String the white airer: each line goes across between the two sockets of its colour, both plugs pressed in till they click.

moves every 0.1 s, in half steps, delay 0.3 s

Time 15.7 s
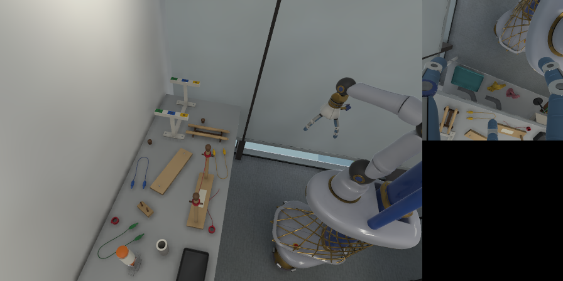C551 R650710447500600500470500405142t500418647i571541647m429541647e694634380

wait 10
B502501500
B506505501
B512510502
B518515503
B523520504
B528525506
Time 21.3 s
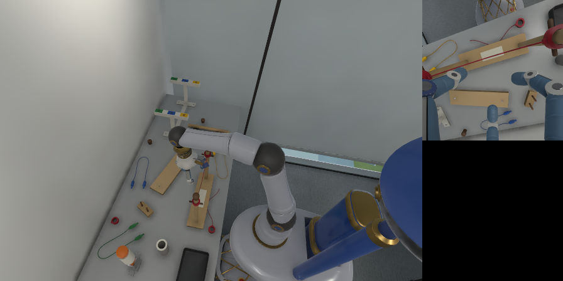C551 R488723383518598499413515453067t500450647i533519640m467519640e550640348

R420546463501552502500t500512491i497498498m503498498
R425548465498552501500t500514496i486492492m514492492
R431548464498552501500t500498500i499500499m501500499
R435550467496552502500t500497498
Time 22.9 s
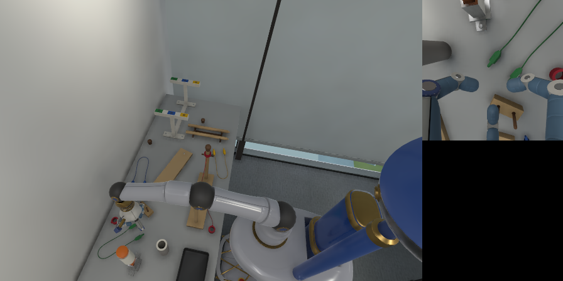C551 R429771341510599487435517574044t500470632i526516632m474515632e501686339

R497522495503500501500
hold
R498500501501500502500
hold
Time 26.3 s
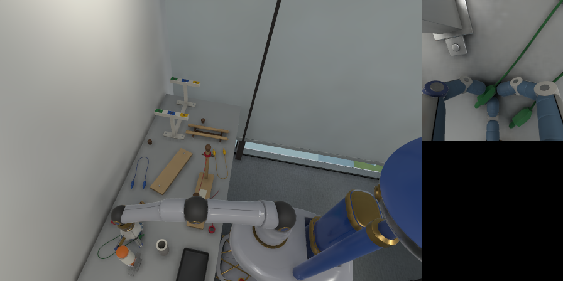C551 R426792333507599493438510578019t500479633i514508632m486508633e497699331

hold
Rt500503499i498499498m502499499
Rt500506498i496498496m506497497
Rt500506497i496497496
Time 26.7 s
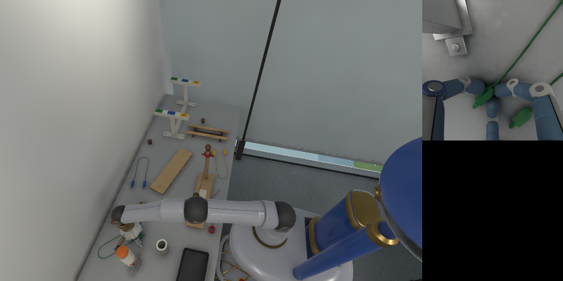C551 R426793333507599493438510578017t500478633i509505633m485508632e497699331

Ri497497497
Rt500506498i496496497m504497498
Rt500507497i495495496m505496497
Ri494494495
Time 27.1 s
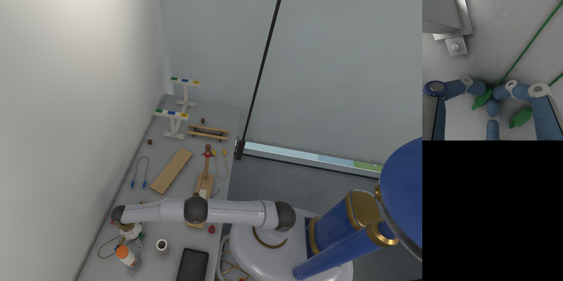C551 R426793333507599493438510578011t500481632i507505631m489507631e497699331

R500498500i495495496m504496497
R500486500t500506497i496495497m502497498
R500472500498500501500t500505497i497495497
R499454503496502502500i498495498
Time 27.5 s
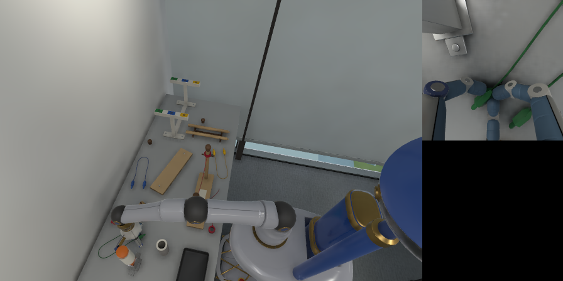C551 R426793333507599493438510578010t500481632i506505631m490507630e497699331

R495436507495504503500m501497499
R489418514489508505500
R483408520484510508500
R477404522482510513500
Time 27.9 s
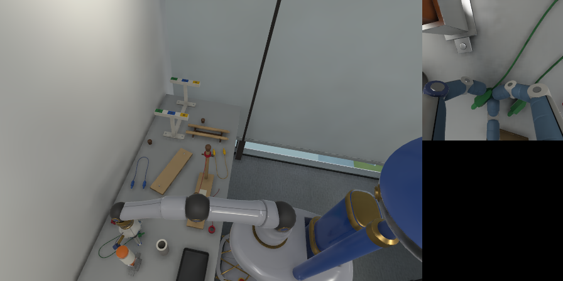C551 R426785334506599491438511578010t500481633i506505631m490507630e498695332

R477404522479510517500t500506496i498495497m502497498
R479402521478506519500
R481402520479500521500
R481400516480496523500m502496498
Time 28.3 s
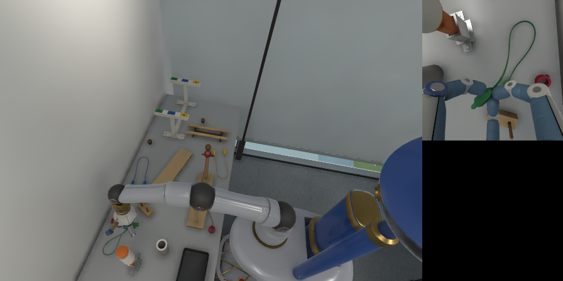C551 R422765337497598479443515581010t500481633i506505632m490507631e501685338

R484400512482494522500i498494497
R487402509483490524500
R487400509485488528500t500507497i494496496m505496497
R485400510483488528500
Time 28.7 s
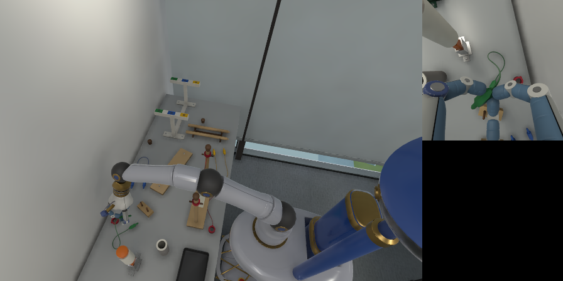C551 R417742341481592465440518578010t500481632i506505631m490507631e507675346

R483400511484490530500
R481404511483490533500
R483404511483490533500
R481402511482492536500
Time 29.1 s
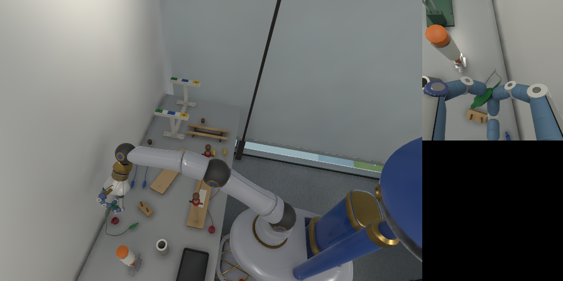C551 R413720342466581452430513570009t500481633i505505632m491507631e513669352

R480402510482492540500
R482404509483492542500
R481412507482494540500
R480426505484496535500
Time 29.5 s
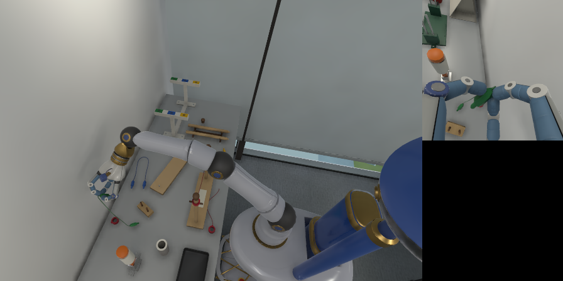C551 R408698344451563440424502565009t500482633i505505632m491507631e517667358

R479442503487496529500
R480462501493498517500
R484480499495498509500
R492492497
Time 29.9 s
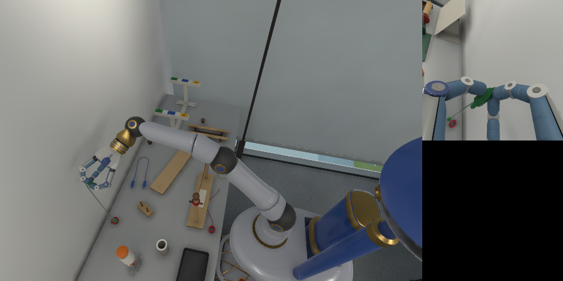C551 R404679346439540432422487562009t500482633i505505632m491507631e519666363

R497498499499500503500
hold
hold
hold
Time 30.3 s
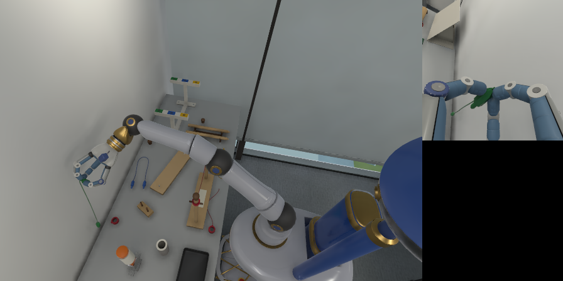C551 R401675345438535430422484561009t500482633i505505632m491507631e516671364

hold
hold
R500500500
B500498500
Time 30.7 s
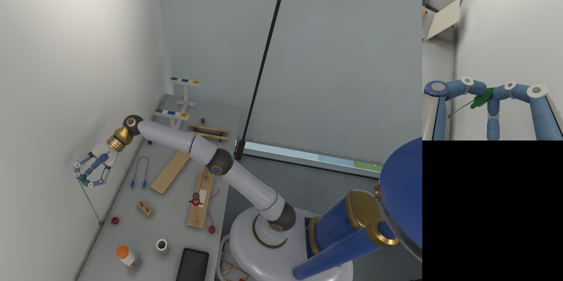C551 R401675345438534430422484561009t500482633i505505632m491507631e516670364

B500494500
B500487500
B500480500
B500474499
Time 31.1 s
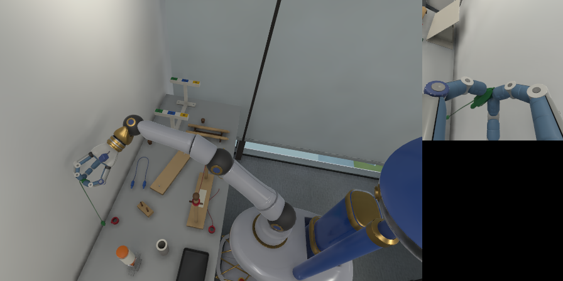C551 R401675346438534430422484561009t500482633i505505632m491507631e516670364

B500468499
B499463500
B499458500
B500452499
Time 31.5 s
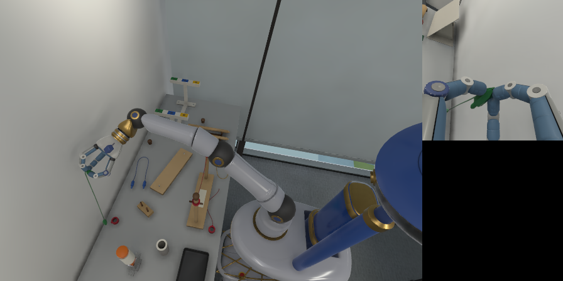C551 R403675356437534430423484561009t500482633i505505632m491507631e518670372

B500449499
B500446499
B500444499
B500442499
